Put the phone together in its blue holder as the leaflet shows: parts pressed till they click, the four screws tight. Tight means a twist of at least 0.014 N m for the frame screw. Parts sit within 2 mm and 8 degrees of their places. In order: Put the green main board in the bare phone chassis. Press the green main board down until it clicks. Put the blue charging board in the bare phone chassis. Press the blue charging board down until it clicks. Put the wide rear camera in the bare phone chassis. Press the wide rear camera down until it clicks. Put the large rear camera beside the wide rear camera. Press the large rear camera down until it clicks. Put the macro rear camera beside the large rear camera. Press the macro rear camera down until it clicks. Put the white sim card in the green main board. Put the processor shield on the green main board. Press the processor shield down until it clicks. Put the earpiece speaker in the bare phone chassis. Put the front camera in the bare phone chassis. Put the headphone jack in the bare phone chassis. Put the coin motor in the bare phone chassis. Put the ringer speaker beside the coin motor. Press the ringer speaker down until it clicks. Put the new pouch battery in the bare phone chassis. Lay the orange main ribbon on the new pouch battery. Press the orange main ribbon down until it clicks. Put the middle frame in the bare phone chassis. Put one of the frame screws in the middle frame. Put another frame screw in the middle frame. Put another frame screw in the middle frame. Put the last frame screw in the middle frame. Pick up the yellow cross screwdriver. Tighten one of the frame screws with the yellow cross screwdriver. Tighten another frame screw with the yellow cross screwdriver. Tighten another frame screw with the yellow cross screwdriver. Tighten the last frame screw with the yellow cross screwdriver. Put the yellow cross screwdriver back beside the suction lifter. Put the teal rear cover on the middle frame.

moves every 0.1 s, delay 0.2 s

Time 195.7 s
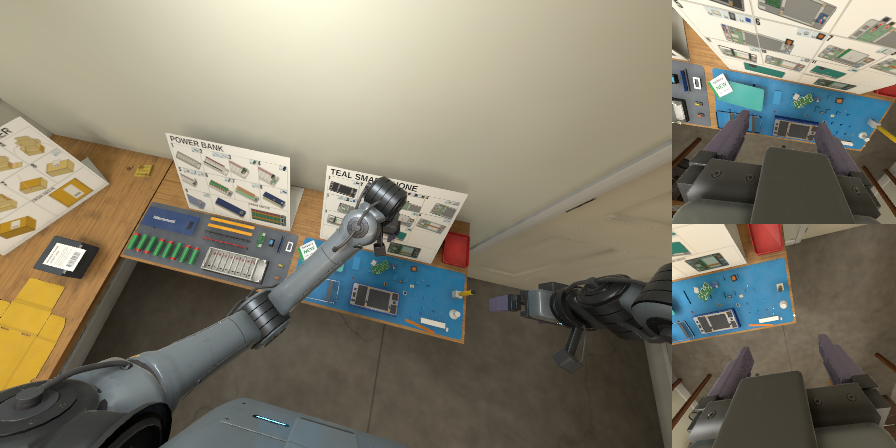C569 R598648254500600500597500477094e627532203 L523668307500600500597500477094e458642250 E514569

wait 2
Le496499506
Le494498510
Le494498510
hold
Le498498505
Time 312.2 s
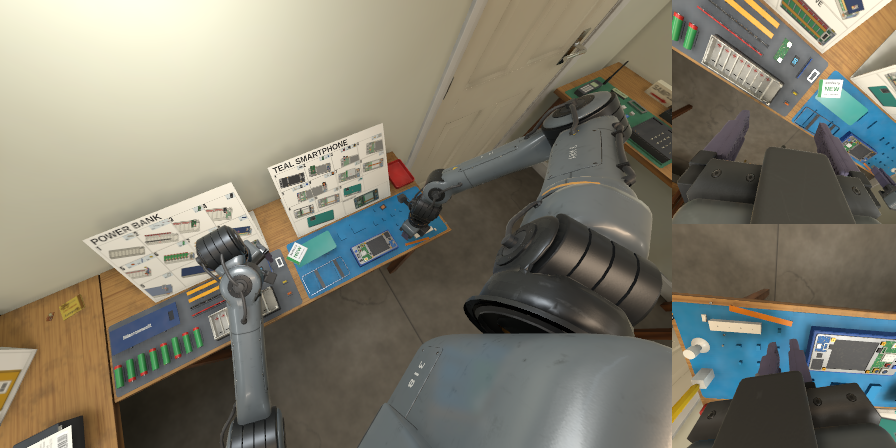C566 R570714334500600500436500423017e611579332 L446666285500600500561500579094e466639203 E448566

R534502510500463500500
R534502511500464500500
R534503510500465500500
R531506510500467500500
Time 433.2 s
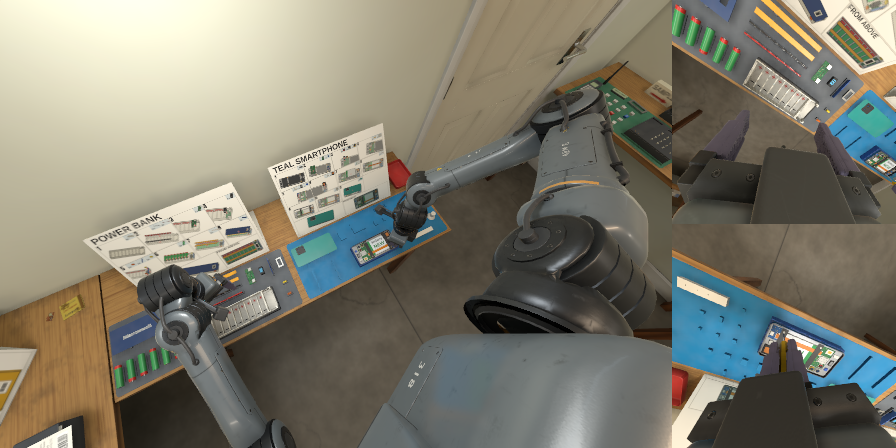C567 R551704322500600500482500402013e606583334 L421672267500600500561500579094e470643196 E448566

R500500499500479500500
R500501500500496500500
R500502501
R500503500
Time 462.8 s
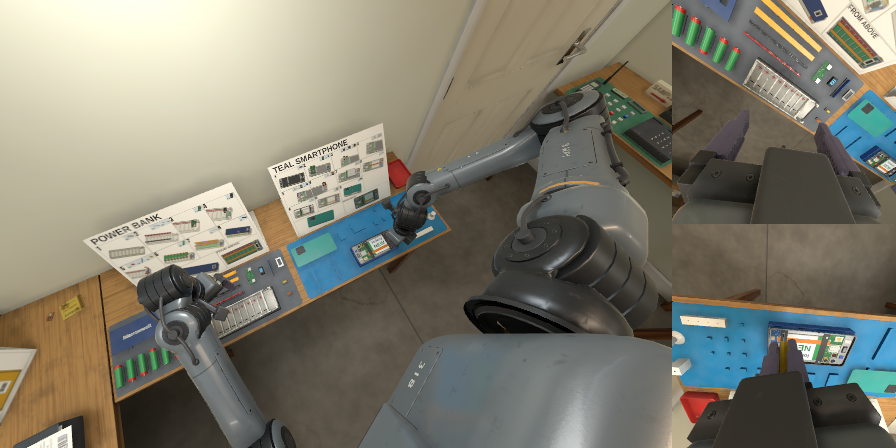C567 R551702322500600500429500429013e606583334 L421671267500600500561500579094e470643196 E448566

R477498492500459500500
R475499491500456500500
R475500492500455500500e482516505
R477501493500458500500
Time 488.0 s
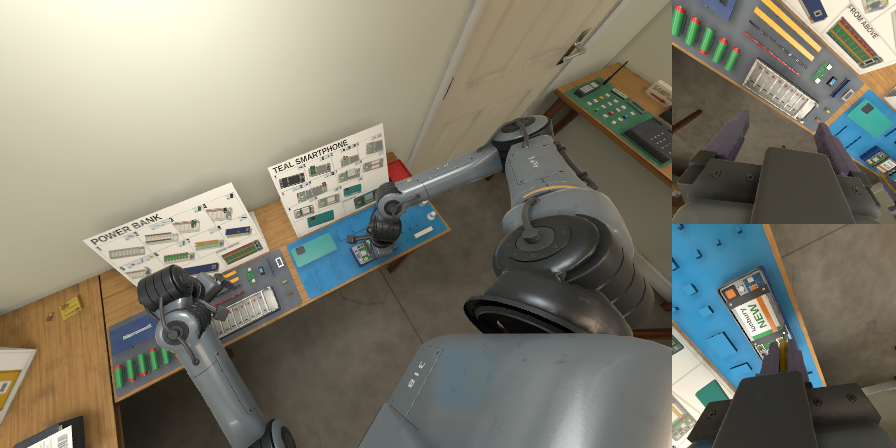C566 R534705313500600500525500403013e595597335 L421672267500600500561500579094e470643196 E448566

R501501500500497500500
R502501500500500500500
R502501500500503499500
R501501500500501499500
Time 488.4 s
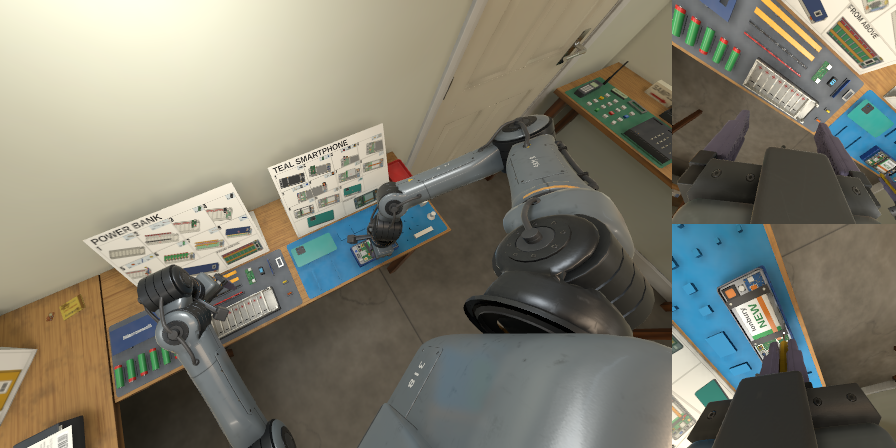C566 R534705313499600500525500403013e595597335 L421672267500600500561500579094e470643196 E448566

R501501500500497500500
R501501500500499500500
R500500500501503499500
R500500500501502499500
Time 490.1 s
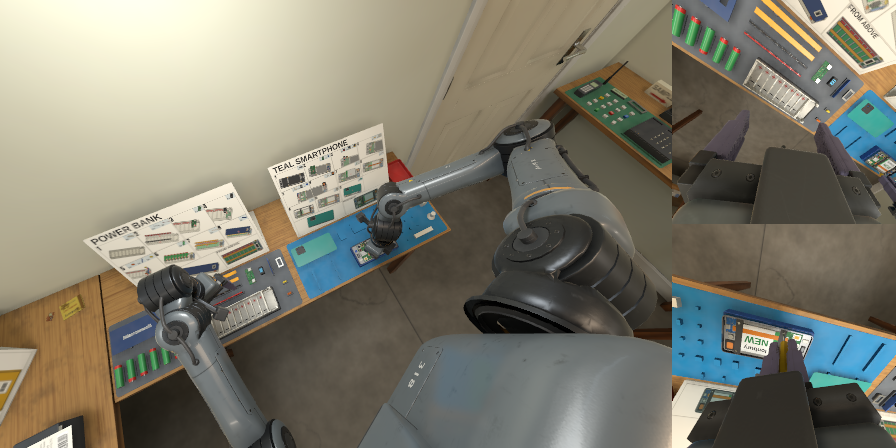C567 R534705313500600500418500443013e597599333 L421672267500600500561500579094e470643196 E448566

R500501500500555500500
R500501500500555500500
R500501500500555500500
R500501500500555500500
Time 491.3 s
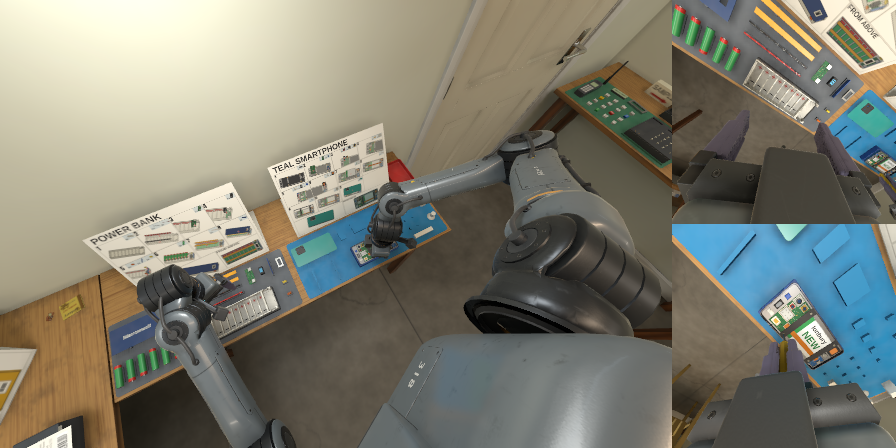C566 R534705313500600500534500594013e599602330 L421671267500600500561500579094e470643196 E448566

R500501500500554500500
R500501500500548500500
R500501500500539500500e500501499
R500501500501523500500
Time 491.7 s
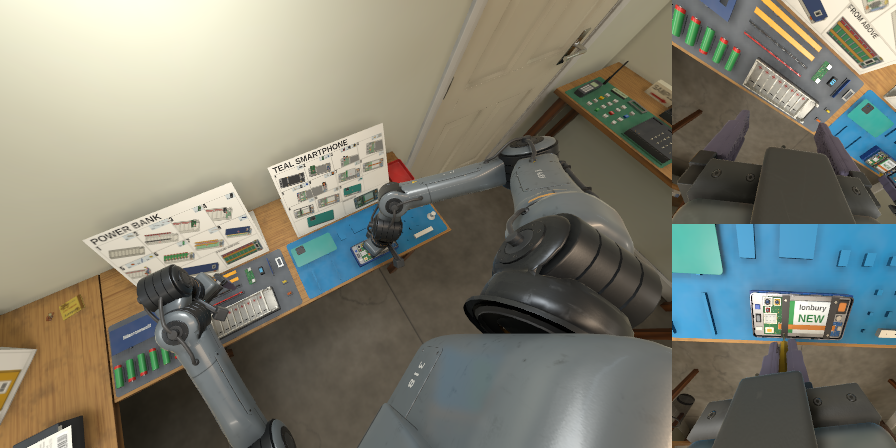C567 R534705313500600500587500549013e601604328 L421671267500600500561500579094e470643196 E448566

hold
R500501500
hold
hold
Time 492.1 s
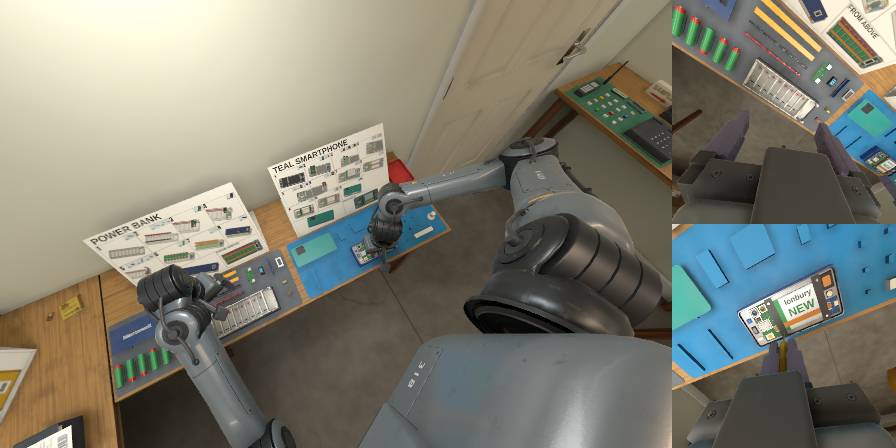C567 R534705313500600500597500522013e600604329 L421671267500600500561500579094e470643196 E448566

R500501500500505500500
R500501500500508500500
R500501500500503500500
R500500500500498500500
R500498500500497500500
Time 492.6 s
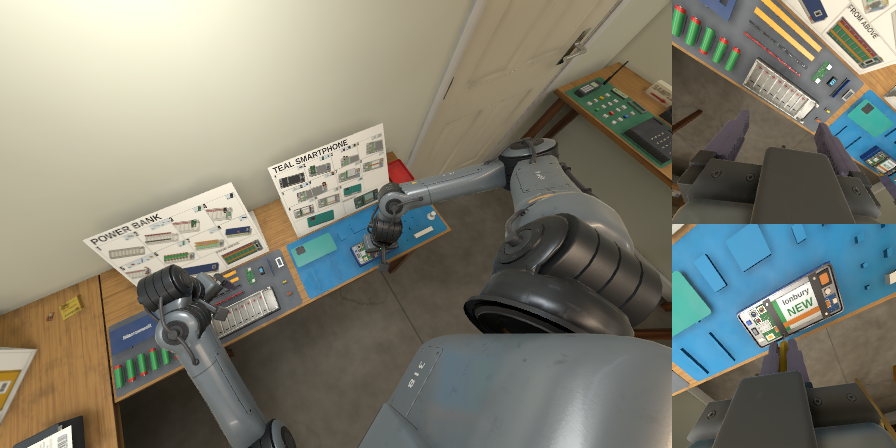C566 R534705313500600500599500516013e600604328 L421671267500600500561500579094e470643196 E448566

R500497500500496500500
R500498500500486500500
R500499500500472500500
R500500500500459500500
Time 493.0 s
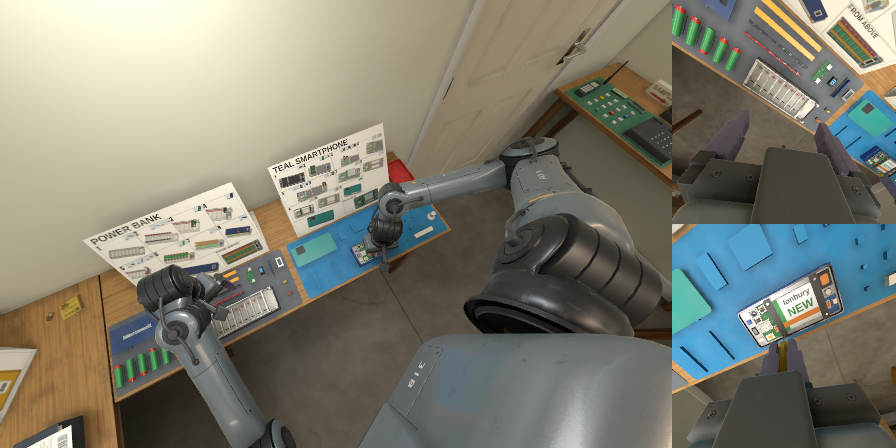C567 R534704313500600500596500527013e600604329 L421671267500600500561500579094e470643196 E448566

R500500500500450500500
R500500500500446500500
R501500500500445499500
R501500501500445500500
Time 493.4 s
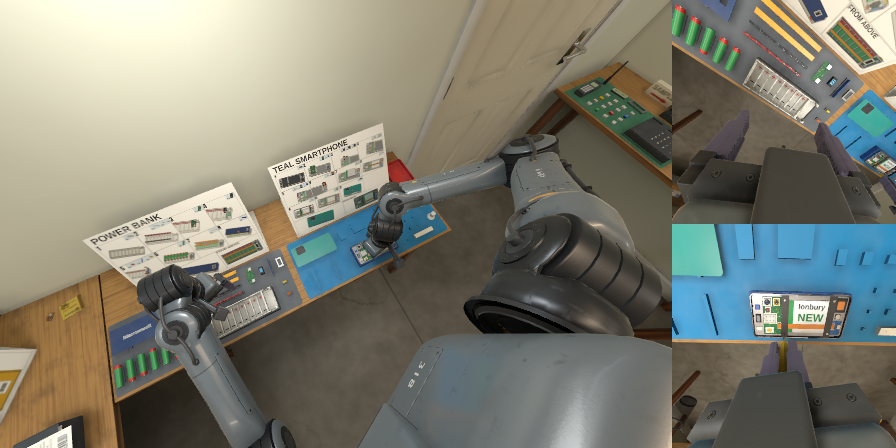C566 R534704313500600500563500578013e600602330 L421671267500600500561500579094e470643196 E448566

R500500501500445500500
R500500501500445500500
R499500500500445500500
R500500500500445500500
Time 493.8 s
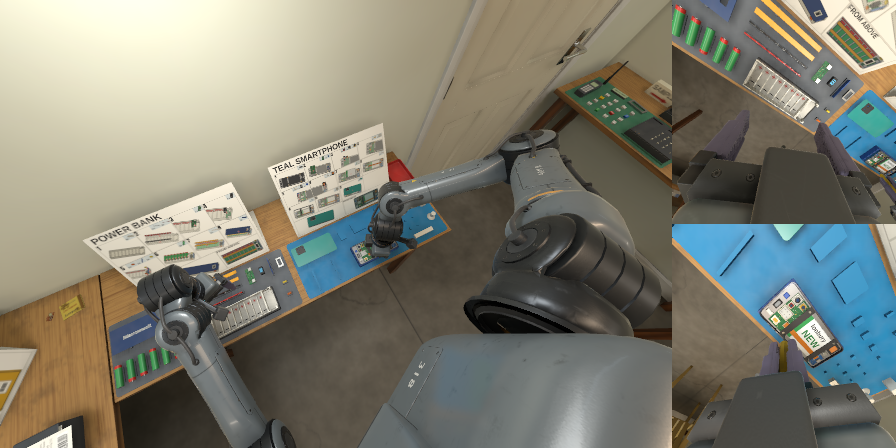C567 R534704313500600500474500597013e599601331 L421671267500600500561500579094e470643196 E448566

R500499500500445500500
R500500500500445500500
R499500500500445500500
R500500500500445500500
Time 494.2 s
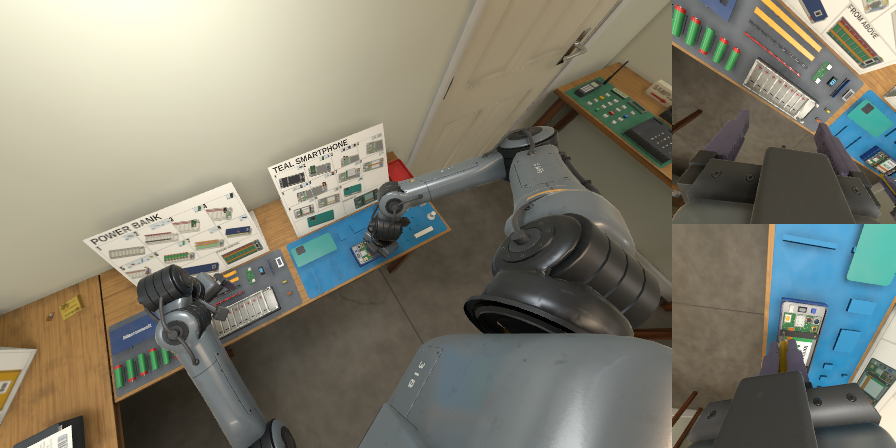C567 R534704313500600500416500554013e598600332 L421671267500600500561500579094e470643196 E448566

R499500500500445500500
R500500500500445500500
R499500500500445500500e497494505
R500500500500445500500
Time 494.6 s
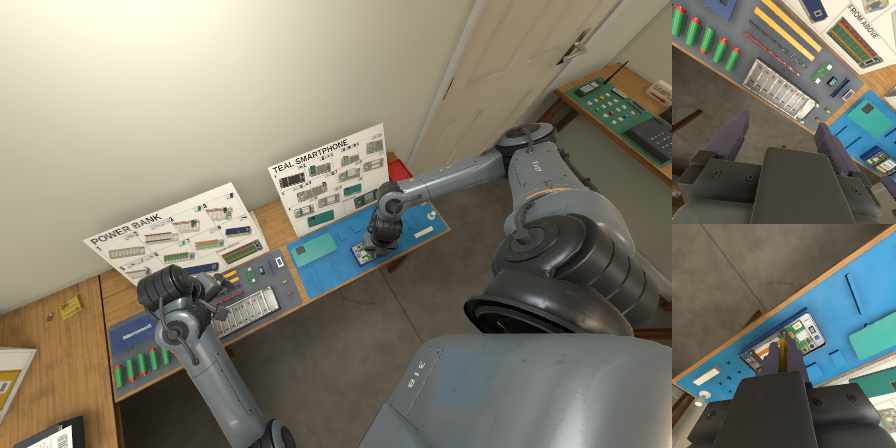C567 R534704313500600500407500463013e597599333 L421671267500600500561500579094e470643196 E448566

R500499500500445500500
R500500500500445500500
R500500500500447500500
R499500500500452500500
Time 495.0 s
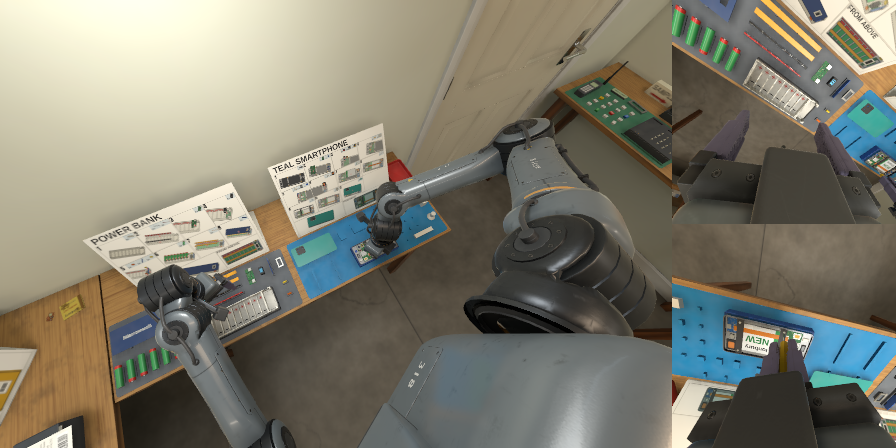C566 R534704313500600500465500406013e595598335 L421672267500600500561500579094e470643196 E448566

R500500499499461500500
R500500499499479500500
R500501500500496500500
R500502500
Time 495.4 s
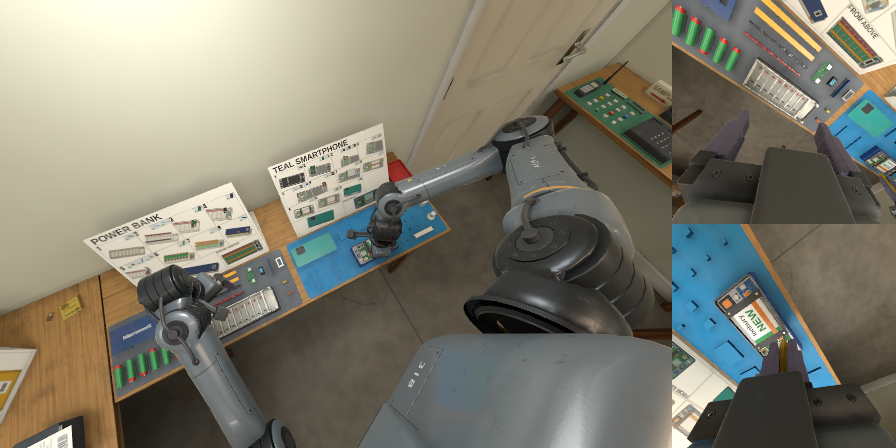C566 R534704313500600500520500402013e595597335 L421672267500600500561500579094e470643196 E448566

R500503500
hold
hold
hold
R501501500500502500500
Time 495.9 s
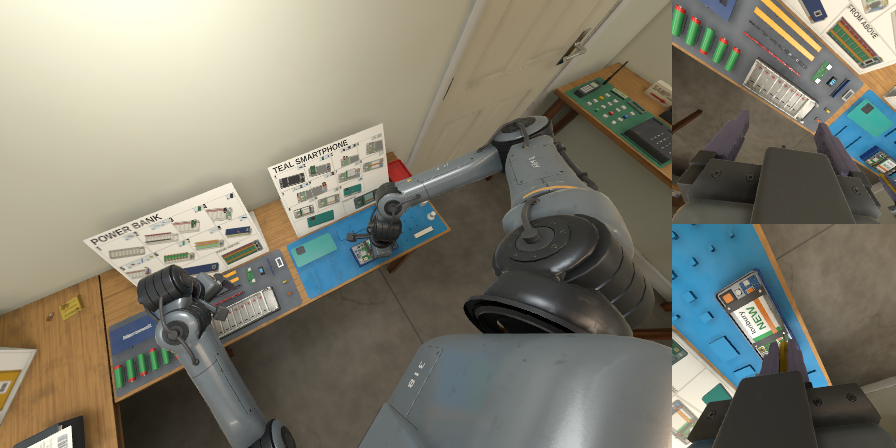C566 R534705313500600500519500402013e595597335 L421672267500600500561500579094e470643196 E448566

hold
R501501500500499500500
R501501500501497500500
R502501500501500500500
R502501501500503500500
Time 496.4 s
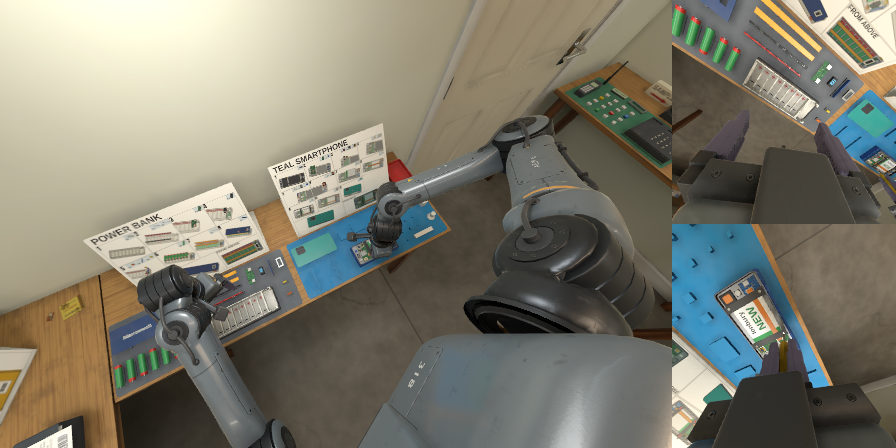C566 R534705313500600500520500402013e595597335 L421672267500600500561500579094e470643196 E448566

R501501501500500499500
R501501501500497499500
R501501500500499499500
R500501500500503500500
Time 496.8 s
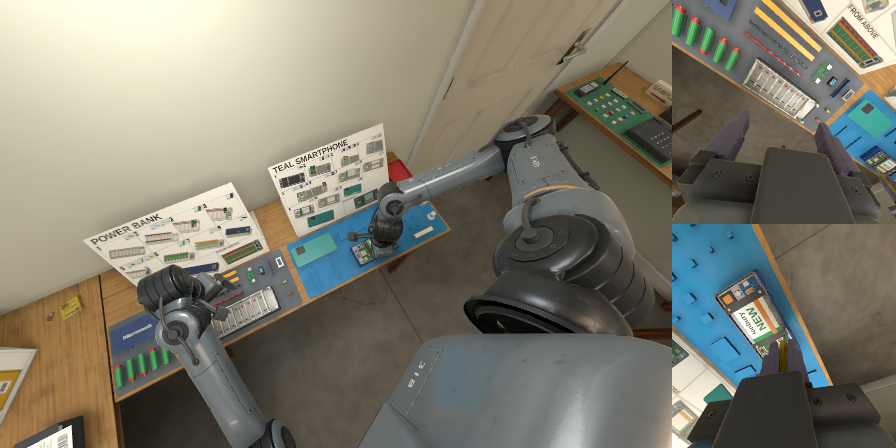C567 R534705313500600500519500402013e595597335 L421672267500600500561500579094e470643196 E448566

hold
R500501500501500500500
hold
hold
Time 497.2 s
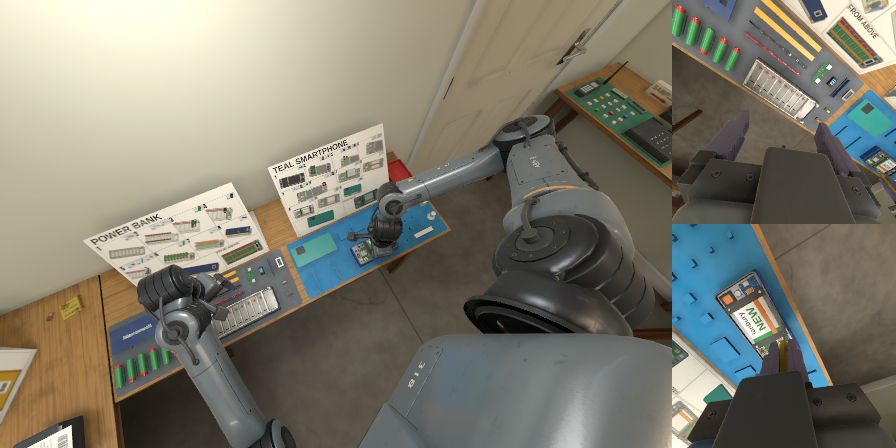C566 R534705313500600500518500402013e595597335 L421672267500600500561500579094e470643196 E448566

R500501500500511500500
R500501500500521500500
R500501500500516500500
hold
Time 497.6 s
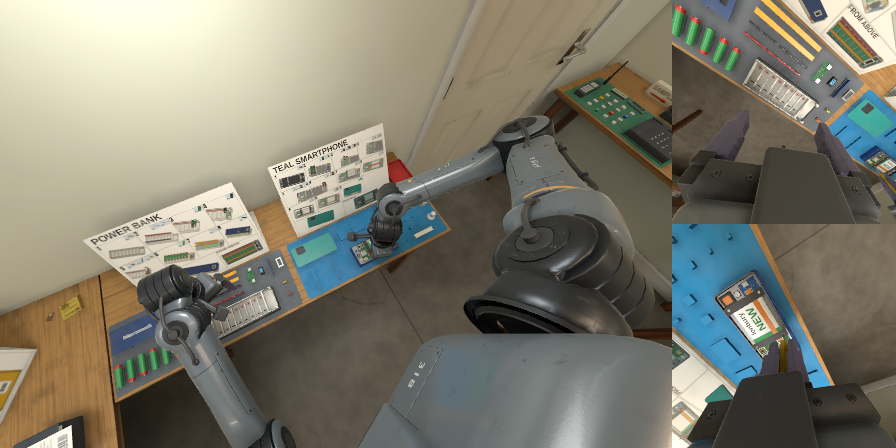C566 R534705313500600500503500400014e595597335 L421672267500600500561500579094e470643196 E448566

hold
hold
hold
R500501500500513500500
R500501500500522500500
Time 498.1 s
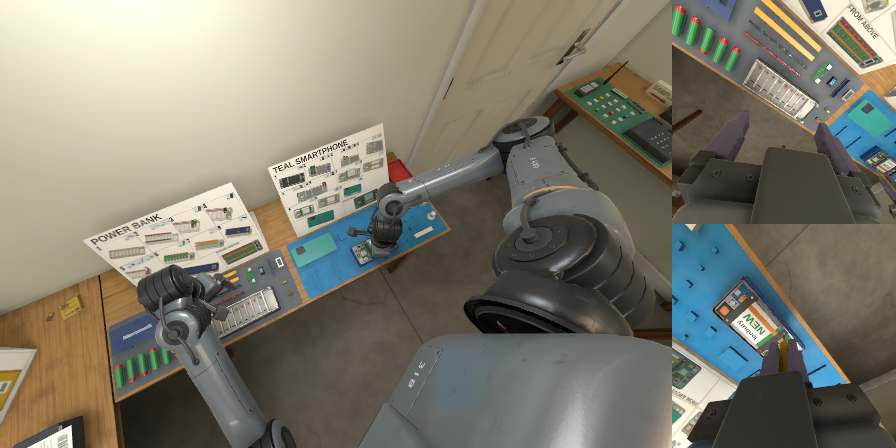C566 R534705313500600500498500400013e595597335 L421672267500600500561500579094e470643196 E448566

R500501500500516500500
hold
R499501500500502500500
hold
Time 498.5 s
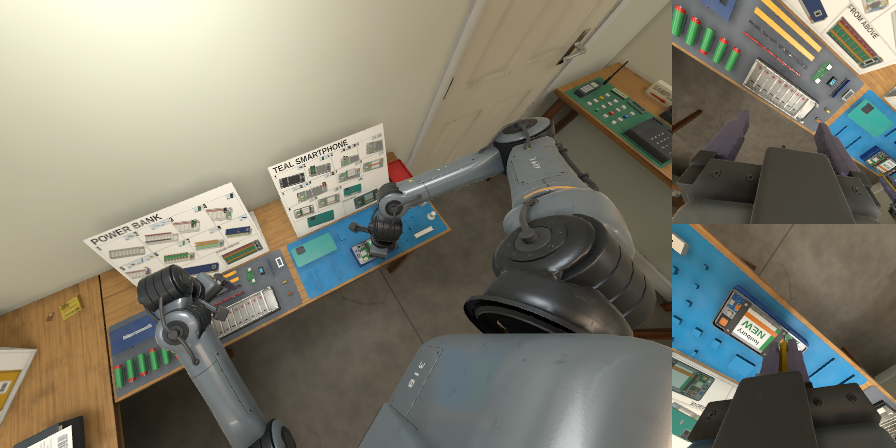C566 R534705313500600500478500402013e596598334 L421672267500600500561500579094e470643196 E448566

hold
R500501500500512500500
R500501501500522500500
R500501500500516500500
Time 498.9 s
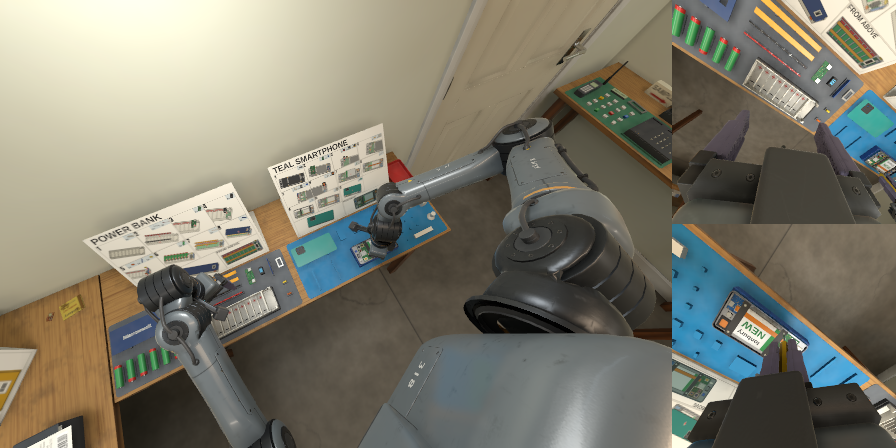C566 R534705313500600500475500403013e596598334 L421672267500600500561500579094e470643196 E448566

R500501500
hold
hold
hold
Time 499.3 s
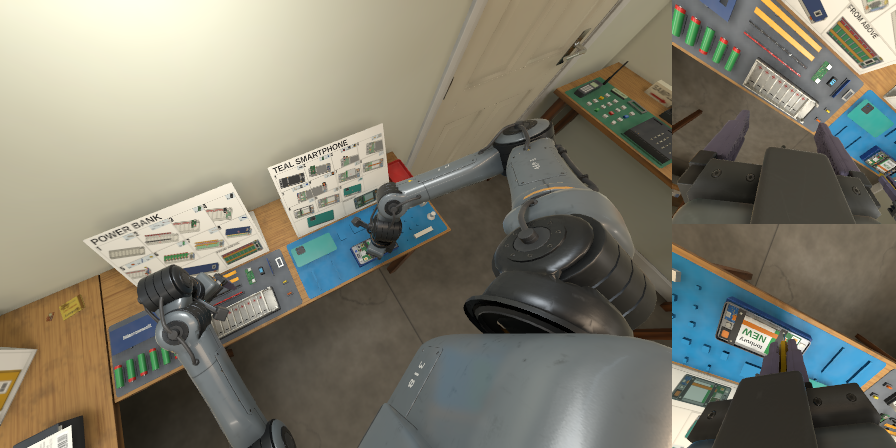C566 R534705313500600500458500409013e596598334 L421672267500600500561500579094e470643196 E448566

R500501500500496500500
R500501500500491500500
R500501500500493500500
hold
hold
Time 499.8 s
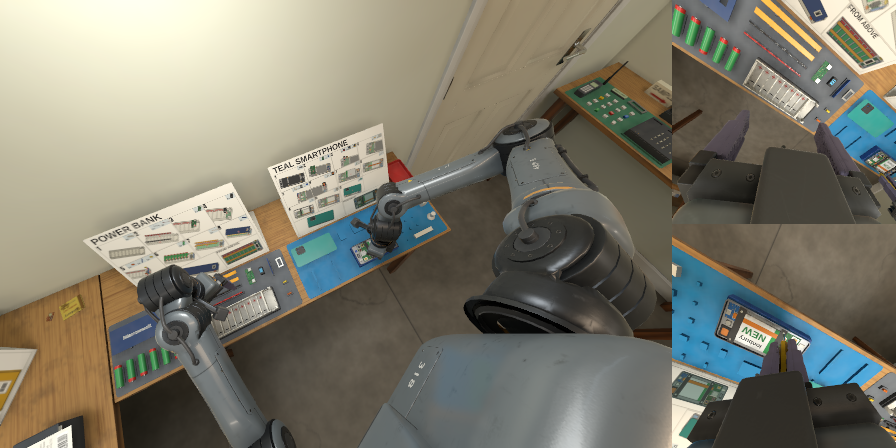C566 R534705313500600500465500406013e596598334 L421672267500600500561500579094e470643196 E448566

hold
hold
R500496501500499500500
R499491503500495500500
R497491509500484500500
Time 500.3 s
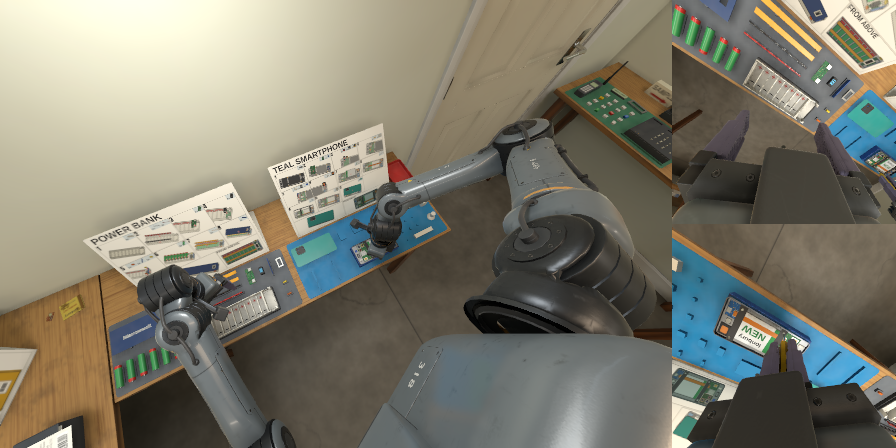C566 R534704313500600500467500406013e596598334 L421672267500600500561500579094e470643196 E448566

R494494515500473500500
R492497520500466500500
R491499521500464500500
R493501516500472500500
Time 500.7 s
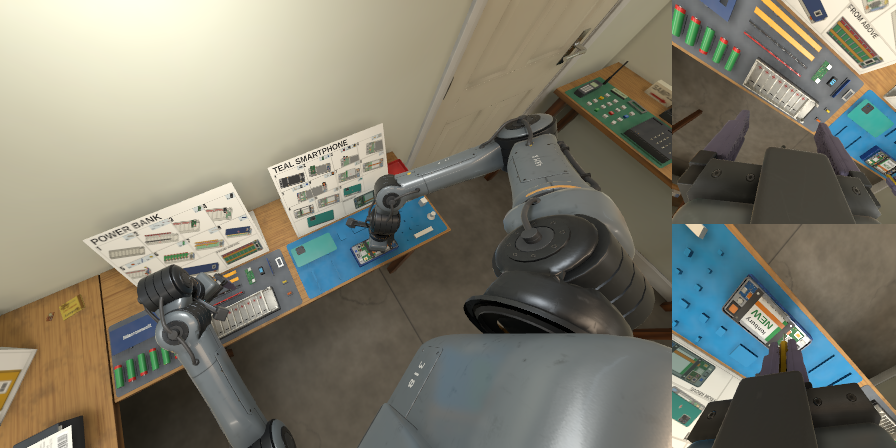C566 R532701319500600500503500400013e595596336 L421672267500600500561500579094e470643196 E448566

R496503510500483500500
R499503504500492500500
hold
hold
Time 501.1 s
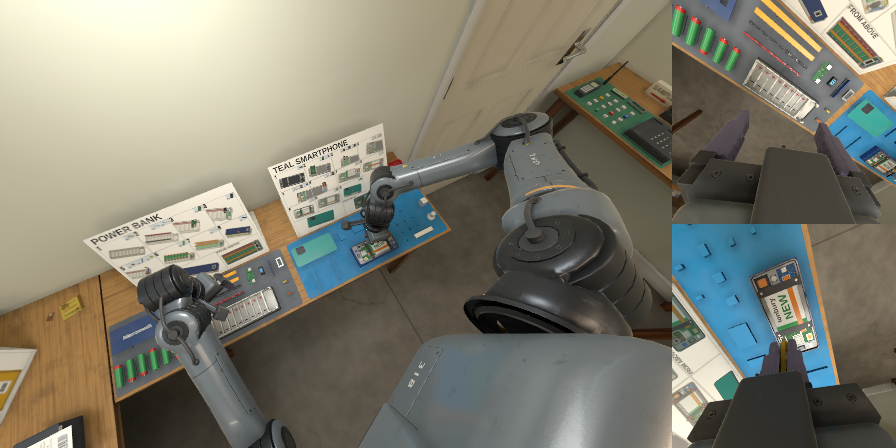C566 R529702324500600500532500405013e593596336 L421672267500600500561500579094e470643196 E448566

hold
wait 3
R499501501500494500500
R498501502500488500500
R497501502500485500500
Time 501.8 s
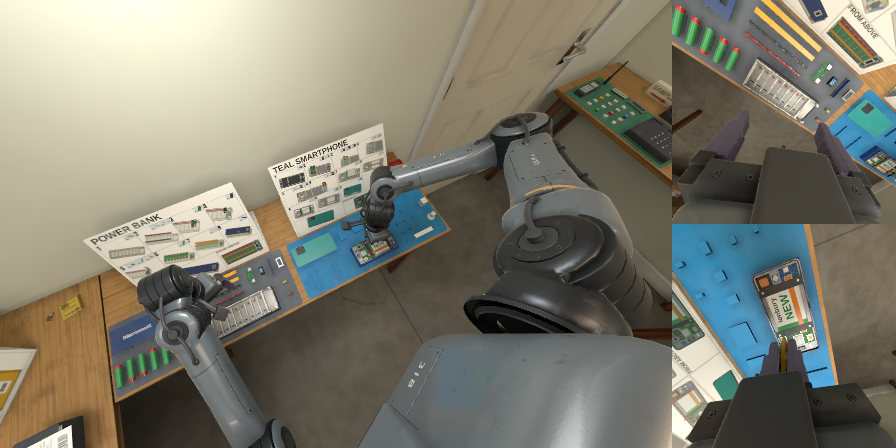C566 R529703324500600500535500406013e593596336 L421672267500600500561500579094e470643196 E448566

R497501502500483500500
R497501503500481500500
R497501502500482500500
R497502501500488500500
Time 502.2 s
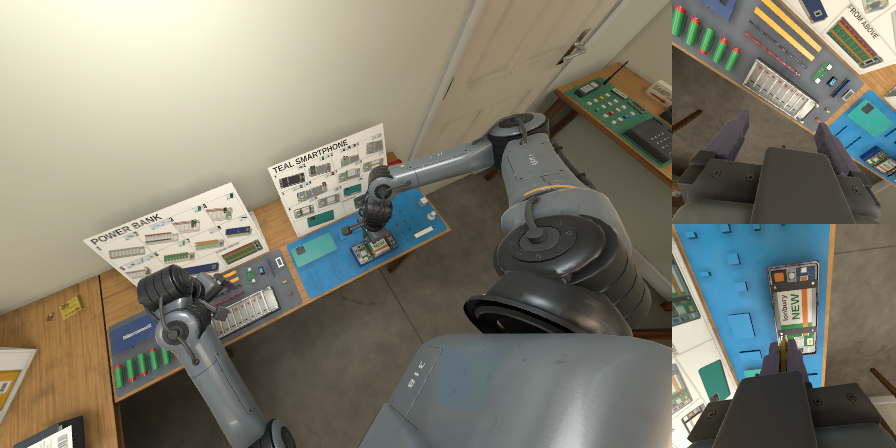C566 R528703325500600500561500421013e592597337 L421672267500600500561500579094e470643196 E448566

R498503500500493500500
R499504500
R500503501
R501502501
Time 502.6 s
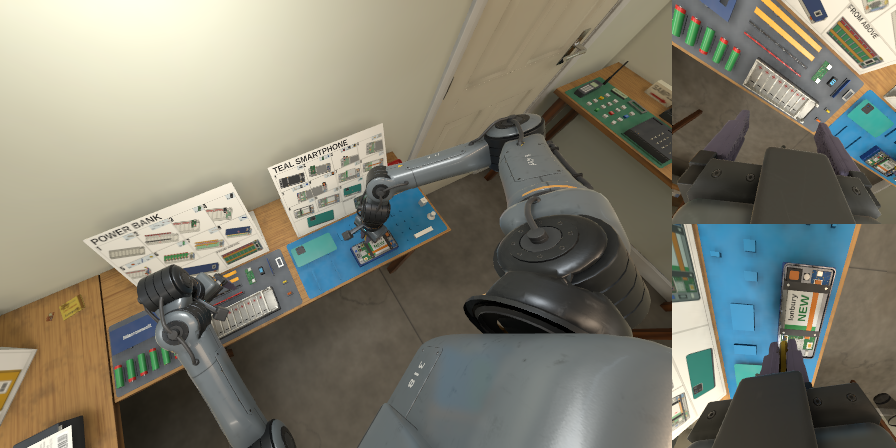C566 R527704325500600500568500427013e591597337 L421672267500600500561500579094e470643196 E448566

hold
hold
hold
hold
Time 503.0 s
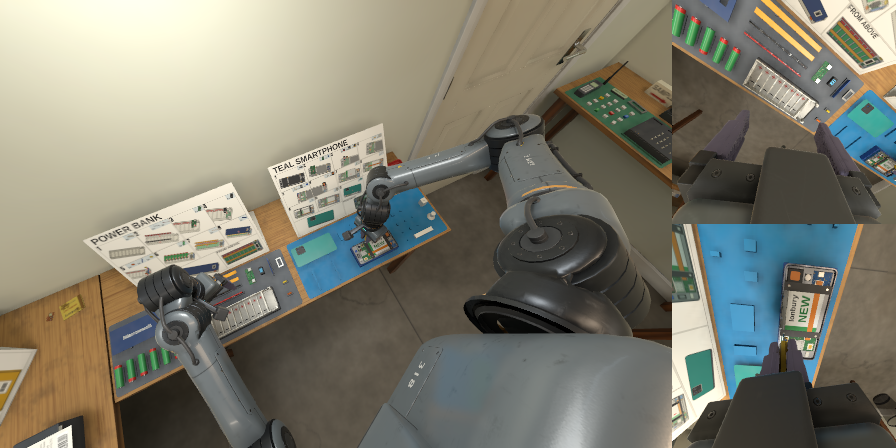C566 R527705326500600500568500427013e591598337 L421672267500600500561500579094e470643196 E448566

R500499500
R500499500500503500500
R500499501500515500500
R500499501500527500500
R500500500500524500500
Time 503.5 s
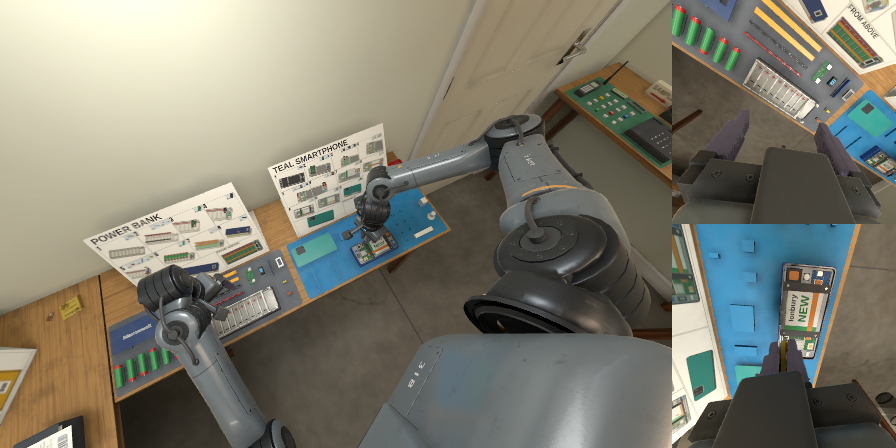C567 R527704326500600500560500420013e591597337 L421672267500600500561500579094e470643196 E448566

R500501500500514500500
R500502500500506500500
R500502500
R500503500
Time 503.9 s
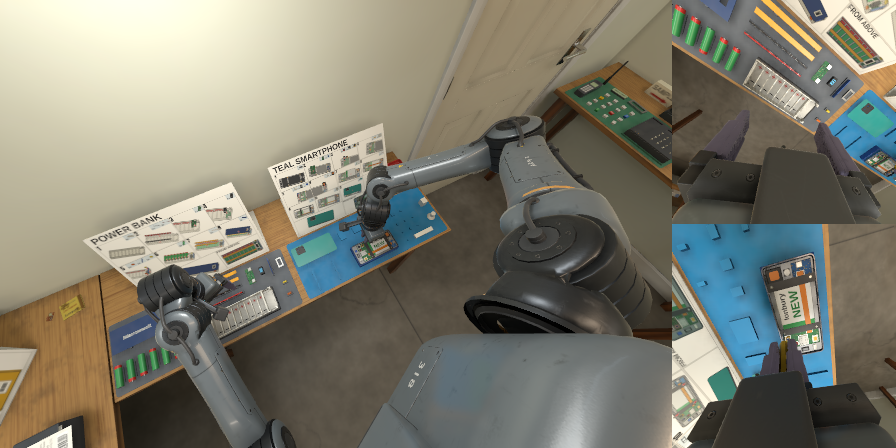C567 R527704326500600500539500408013e591598336 L421672267500600500561500579094e470643196 E448566

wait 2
R500502499501501500500
hold
R500502499500498500500
R500502499499496500500
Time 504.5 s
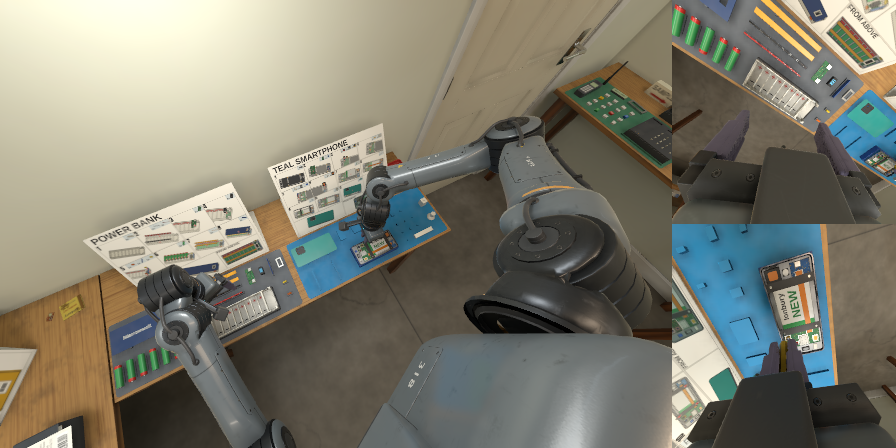C566 R527704326500600501537500407013e591598336 L421672267500600500561500579094e470643196 E448566

R500502499500499500500
R499502498500503500500
R499502498500500500500
R500502498500496500500
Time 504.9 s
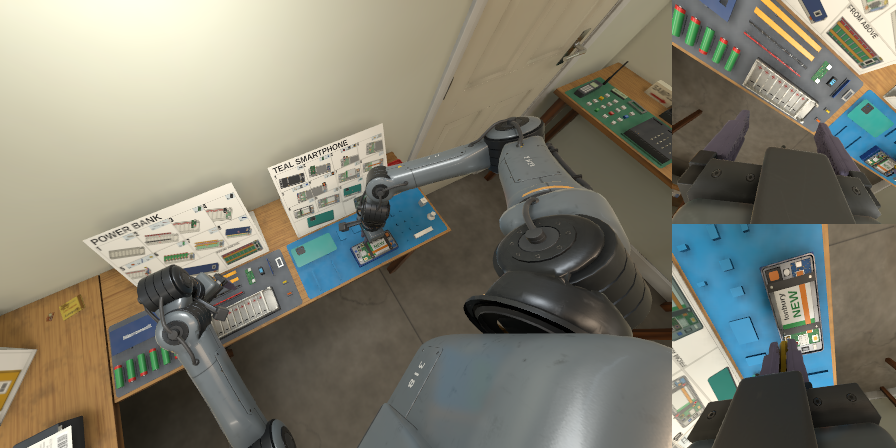C566 R527704326500600500539500408013e591598336 L421672267500600500561500579094e470643196 E448566

R500502499500499501500
R500502499499502501500
R500502500
R500502500500499500500
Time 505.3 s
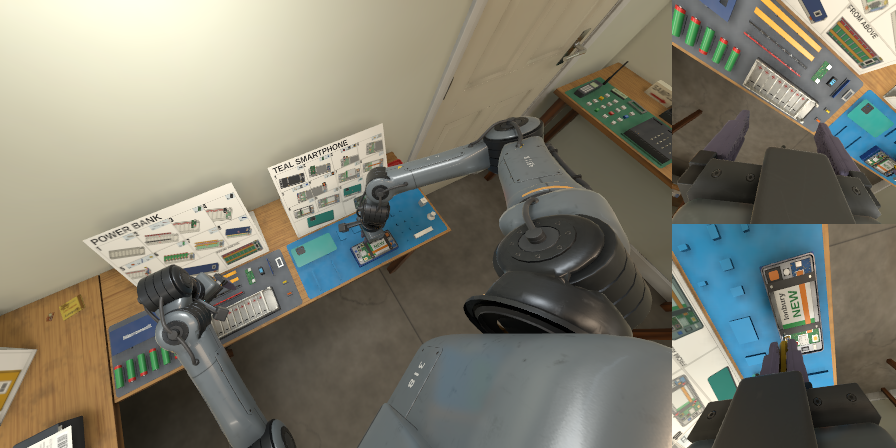C566 R527704326500600501539501408013e591598336 L421672267500600500561500579094e470643196 E448566

hold
hold
R500502500500501500500
R500502499
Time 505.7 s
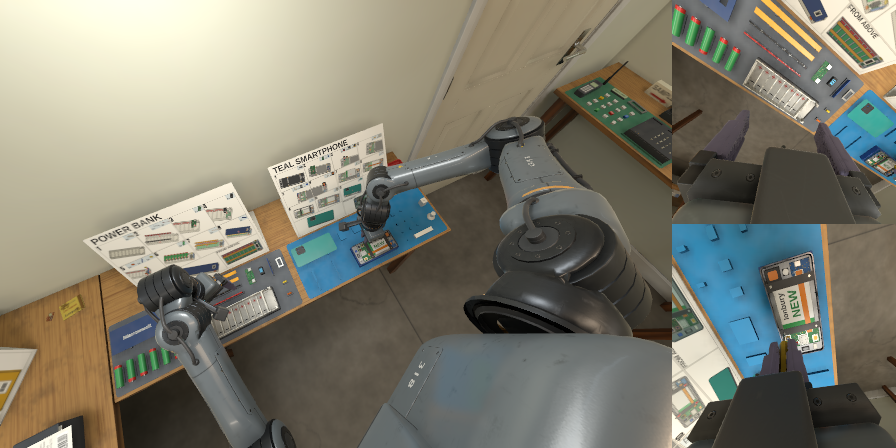C566 R527704326500600500539500408013e591598336 L421672267500600500561500579094e470643196 E448566

R500502499500499500500
R499502499500496500500
R499502499500499500500
R499502498500503500500
